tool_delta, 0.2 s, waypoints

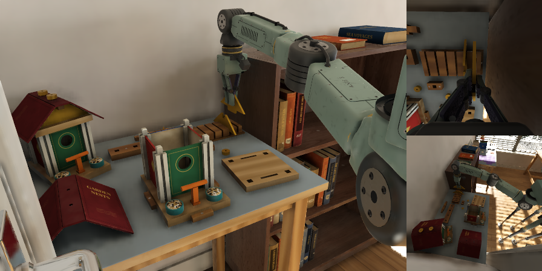R 85 312 974, 0 100 1, 89 0 45, 5. Base. Camera 432, -2 41 91, 100 4 0

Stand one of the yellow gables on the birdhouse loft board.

R476494490501500500495 B500500500
